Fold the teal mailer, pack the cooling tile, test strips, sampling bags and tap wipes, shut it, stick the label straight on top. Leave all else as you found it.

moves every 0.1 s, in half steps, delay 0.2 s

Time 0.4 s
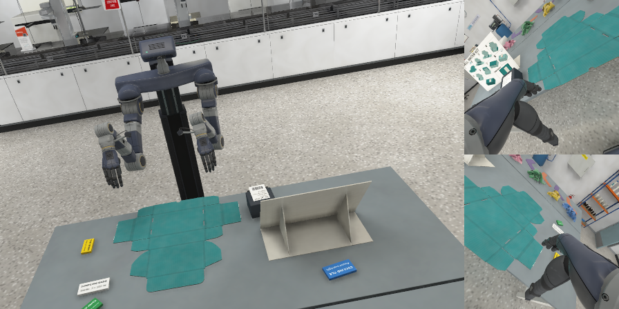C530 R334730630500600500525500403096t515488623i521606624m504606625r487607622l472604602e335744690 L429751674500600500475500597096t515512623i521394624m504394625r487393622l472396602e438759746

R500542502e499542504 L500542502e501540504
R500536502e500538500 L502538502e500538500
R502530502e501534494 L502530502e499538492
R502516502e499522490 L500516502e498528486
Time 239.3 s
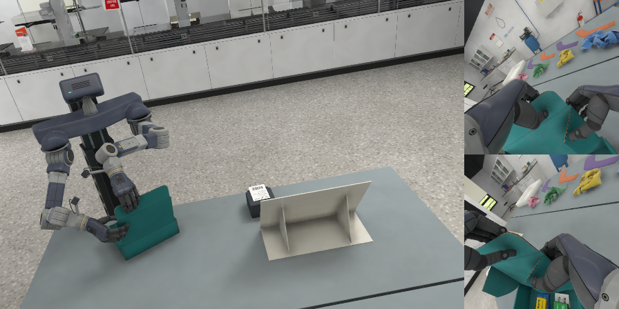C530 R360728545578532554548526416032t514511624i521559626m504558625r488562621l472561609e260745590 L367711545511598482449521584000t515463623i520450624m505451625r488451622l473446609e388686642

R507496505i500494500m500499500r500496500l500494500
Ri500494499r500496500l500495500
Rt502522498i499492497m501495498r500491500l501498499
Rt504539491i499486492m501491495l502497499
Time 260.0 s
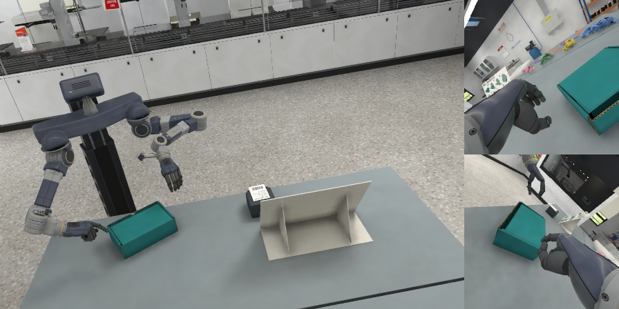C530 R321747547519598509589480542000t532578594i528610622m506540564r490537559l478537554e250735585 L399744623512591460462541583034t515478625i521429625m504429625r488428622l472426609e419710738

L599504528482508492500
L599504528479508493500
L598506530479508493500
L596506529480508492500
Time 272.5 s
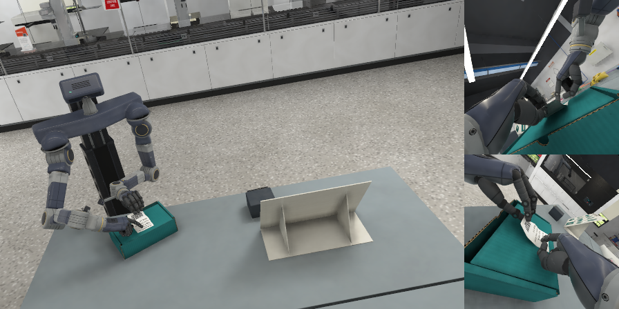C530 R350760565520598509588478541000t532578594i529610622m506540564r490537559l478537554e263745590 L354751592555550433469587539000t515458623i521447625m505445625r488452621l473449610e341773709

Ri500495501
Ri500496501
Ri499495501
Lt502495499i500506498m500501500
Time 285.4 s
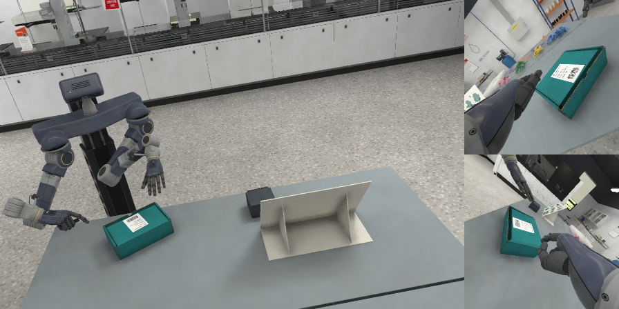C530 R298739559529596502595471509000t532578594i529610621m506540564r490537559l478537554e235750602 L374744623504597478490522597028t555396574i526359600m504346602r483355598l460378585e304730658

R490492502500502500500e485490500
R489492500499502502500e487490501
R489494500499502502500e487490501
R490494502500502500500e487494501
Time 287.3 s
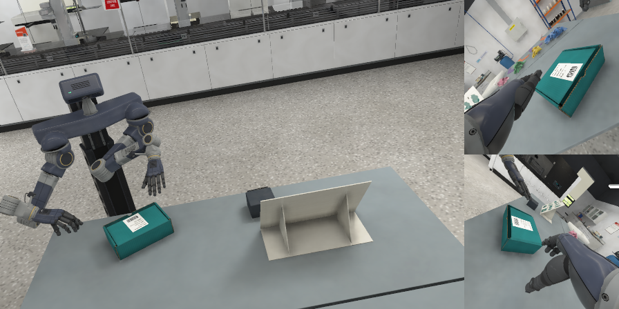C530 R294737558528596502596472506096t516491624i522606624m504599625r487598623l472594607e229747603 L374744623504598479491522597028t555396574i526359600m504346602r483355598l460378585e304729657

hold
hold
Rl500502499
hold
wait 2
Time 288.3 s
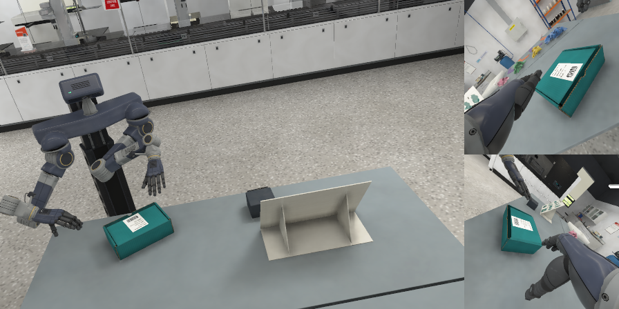C530 R294737558528596502596472506096t515488623i522606624m504607625r487607621l472604602e229747603 L374744623504598479491522597028t555396574i526359600m504346602r483355598l460378585e304729657

hold
hold
hold
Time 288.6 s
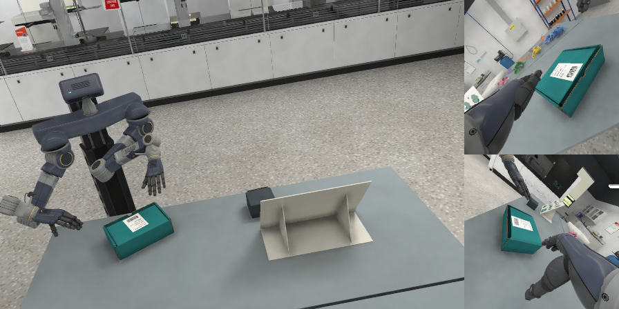C530 R294737558528596502596472506096t515488623i522606624m504607625r487607621l472604602e229747603 L374744623504598479491522597028t555396574i526359600m504346602r483355598l460378585e304729657

hold
hold
hold
hold
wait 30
done
